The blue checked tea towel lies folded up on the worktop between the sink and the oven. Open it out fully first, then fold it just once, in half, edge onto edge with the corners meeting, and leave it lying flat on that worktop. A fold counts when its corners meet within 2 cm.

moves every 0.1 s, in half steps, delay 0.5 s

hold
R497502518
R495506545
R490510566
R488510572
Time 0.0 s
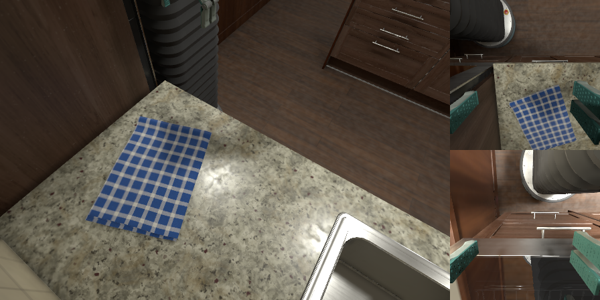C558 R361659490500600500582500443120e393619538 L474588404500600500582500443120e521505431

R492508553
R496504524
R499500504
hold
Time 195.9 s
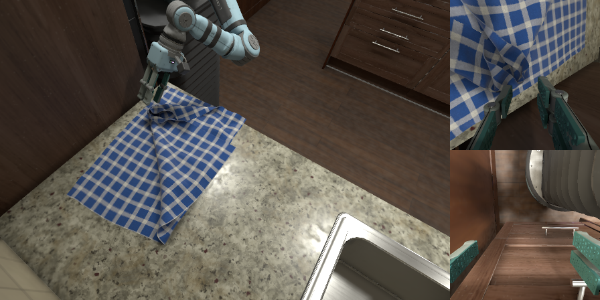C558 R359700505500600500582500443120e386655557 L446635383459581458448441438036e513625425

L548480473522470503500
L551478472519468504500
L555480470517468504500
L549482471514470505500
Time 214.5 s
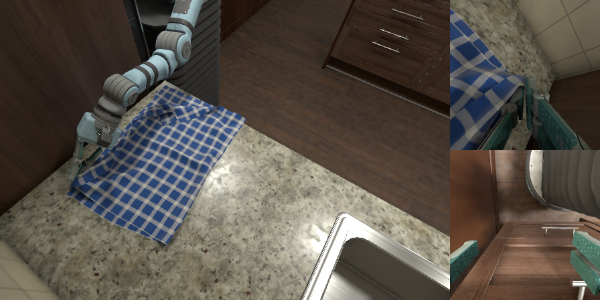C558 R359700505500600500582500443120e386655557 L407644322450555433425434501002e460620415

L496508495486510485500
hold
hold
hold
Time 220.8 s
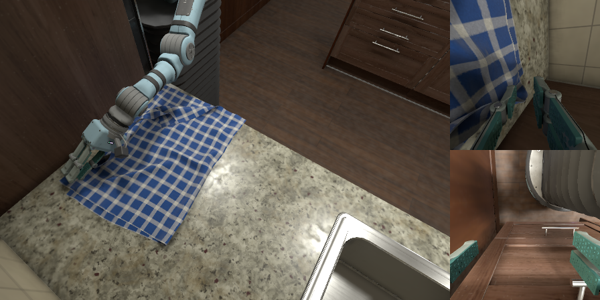C558 R359700505500600500582500443120e386655557 L404648327435549442463413468024e464623416

L509454511505502496500
L529438501511492488500
L549432493514484480500
L569442482515478479500
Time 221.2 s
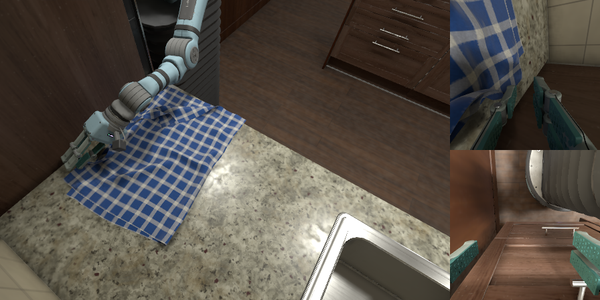C558 R359700505500600500582500443120e386655557 L402647335429549449460413472024e467628419

L583458472511474481500
L594468466506472485500
L600476462504472491500
L602478462504476498500
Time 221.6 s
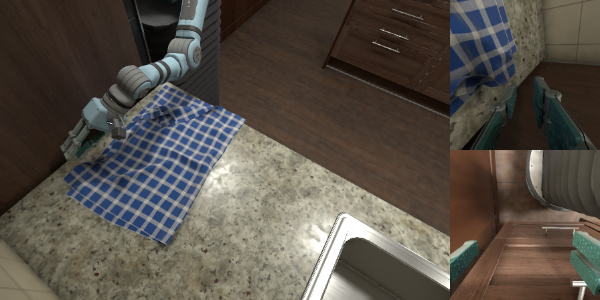C558 R359700505500600500582500443120e386655557 L408636336437557448455418464024e468625416

L596480464505480503500
L562486477504486505500
hold
hold
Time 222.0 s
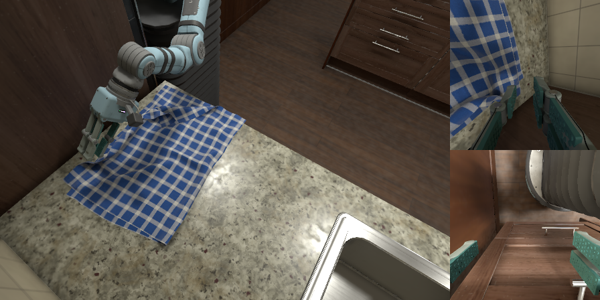C558 R359700505500600500582500443120e386655557 L427629329454566441455425451024e474619412

hold
hold
L508502496506486499515
L516504491511472498500
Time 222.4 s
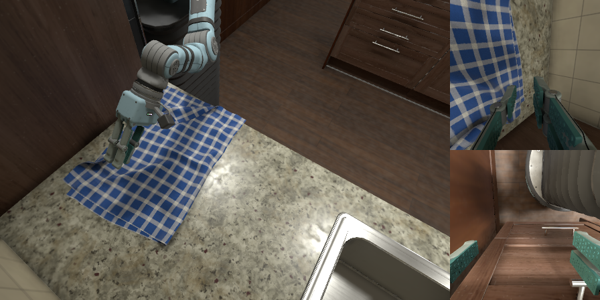C558 R359700505500600500582500443120e386655557 L440626324458567439462426445024e481616410

L517506490513464499500
L517506490509462501500
L519508491504464505500
L520508489501464508500
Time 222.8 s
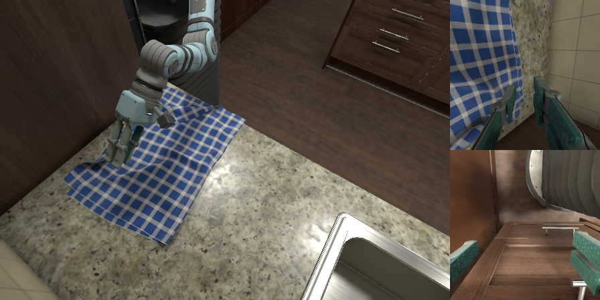C558 R359700505500600500582500443120e386655557 L440626324460568438464426443026e480616410

L521508488502466511500
L522508489503466517500
L520508489501468520500
L520508489502470521500
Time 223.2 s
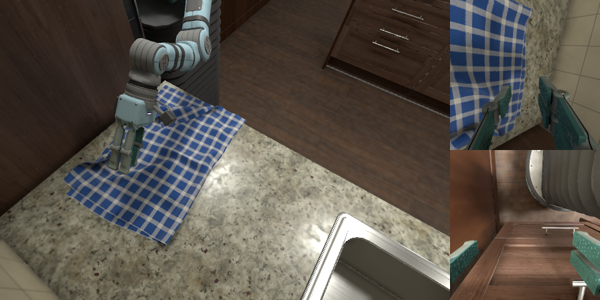C558 R359700505500600500582500443120e386655557 L444627322476572434482430430039e476615410

L521508490504472522500
L522506489504472525500
L521508488504472525500
L520506489505474528500
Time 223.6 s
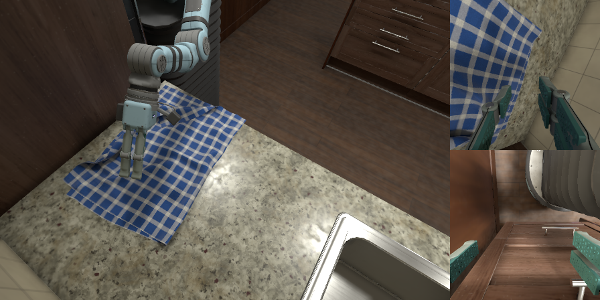C558 R359700505500600500582500443120e386655557 L449629319484570431508431428039e475616410

L520506489505474528500
L520506489504474525500
L520506489504474525500
L520508489506474526500
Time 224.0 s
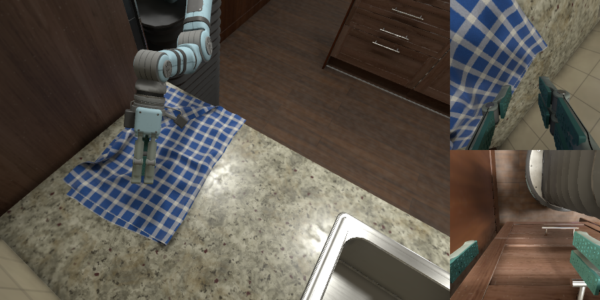C558 R359700505500600500582500443120e386655557 L453631317486570430535437430039e477615410

L521508490506474526500
L521506490504474525500
L520506489504474525500
L520508489506472526500
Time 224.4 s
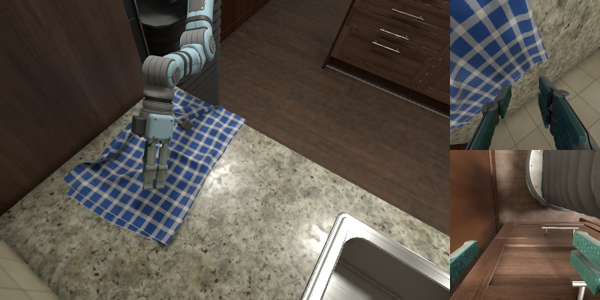C558 R359700505500600500582500443120e386655557 L457633314486570430559449437039e480614409

L519508491504474525500
L519510491506474523500
L516518491506476519500
L515528493505480513500
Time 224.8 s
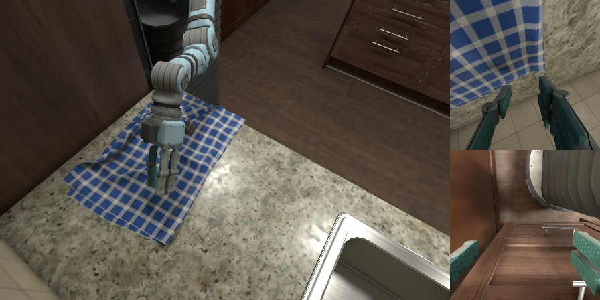C558 R359700505500600500582500443120e386655557 L462634312486570430579466449039e482612408

L509544494505486503500
L504554498506492495500
L500538500
hold
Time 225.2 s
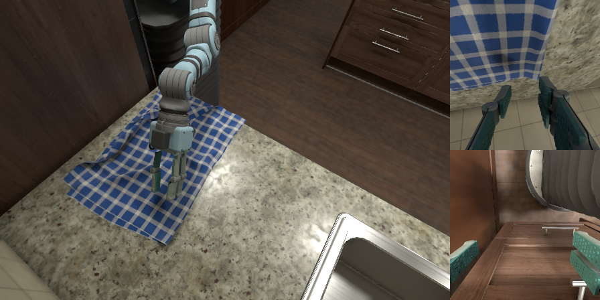C558 R359700505500600500582500443120e386655557 L466637310487571431592482464039e482610408

L499502502
hold
hold
L500506500500500497500
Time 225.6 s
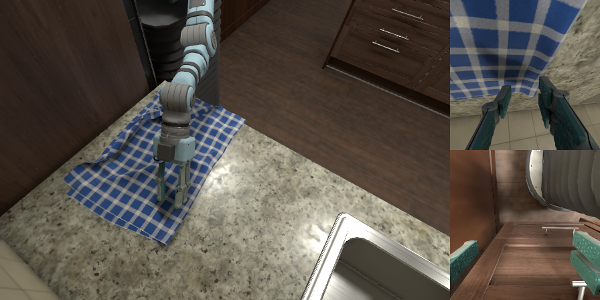C558 R359700505500600500582500443120e386655557 L467646309491573433594484470039e480609407

L499514502
L498518503
L497516500
L497512500
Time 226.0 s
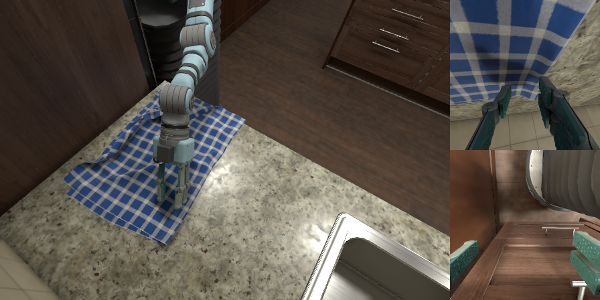C558 R359700505500600500582500443120e386655557 L467647309491573433594483470039e480610407

L499508502
L500506500
L500506500
hold
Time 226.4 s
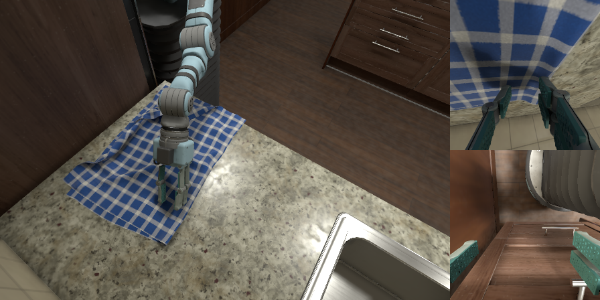C558 R359700505500600500582500443120e386655557 L466650309492573432594482470039e479611408

L500506500501500498500
hold
hold
L501506498501500498493
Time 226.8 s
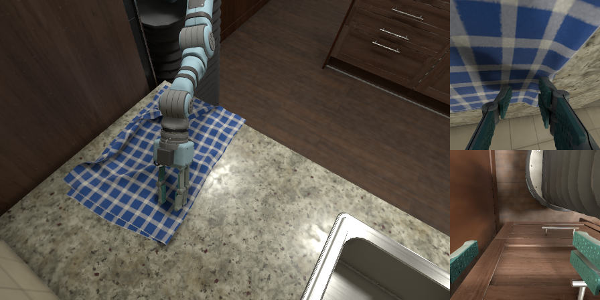C558 R359700505500600500582500443120e386655557 L466650309492573432594482470039e479611408

L503506500501500496500
L504508498499500494490
L504508498500500493493
L503508500500500490490
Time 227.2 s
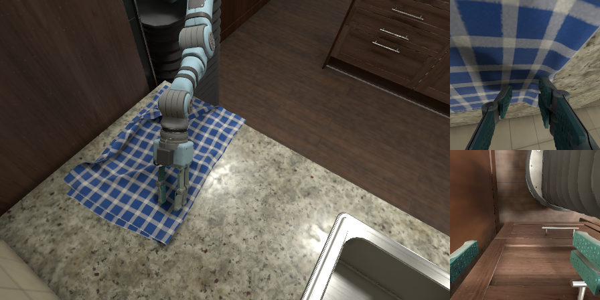C558 R359700505500600500582500443120e386655557 L466651309492573432594482470039e479611408

L501508498498500489500
L498508499498500486492
L498508499497500483500
L498510499495500482493
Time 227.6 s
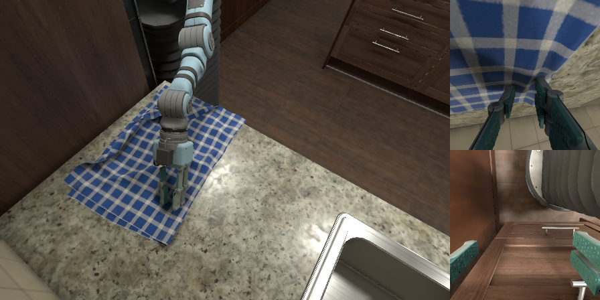C558 R359700505500600500582500443120e386655557 L466651309495573431593478470023e478611408

L498508499495500482494
L500510500496498485500
L500510500499498492500
L501510498
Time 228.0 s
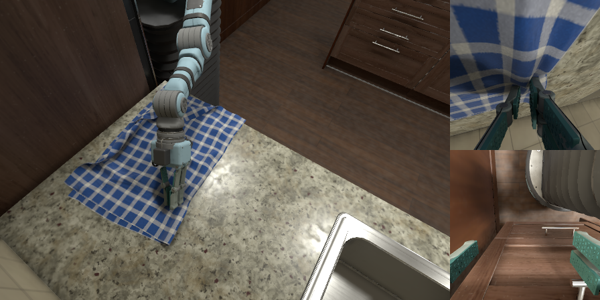C558 R359700505500600500582500443120e386655557 L467651309502571429591469471012e476612409

hold
hold
hold
L501508498
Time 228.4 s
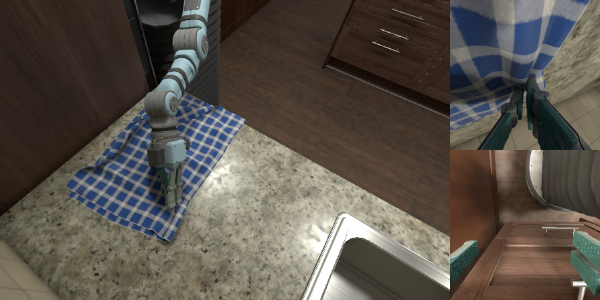C558 R359700505500600500582500443120e386655557 L466651309509568427587459473003e474614410

L501506498
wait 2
L503502500
L503500500
L501496498500500500495
L501494498
L501490498
L502486497
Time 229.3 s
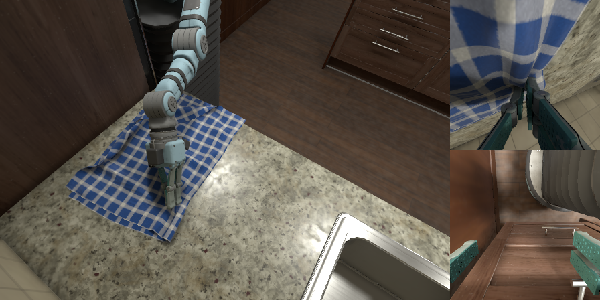C558 R359700505500600500582500443120e386655557 L466651309510568427587459473003e474614409

L505482493
L509482491
L512484489
L512488489
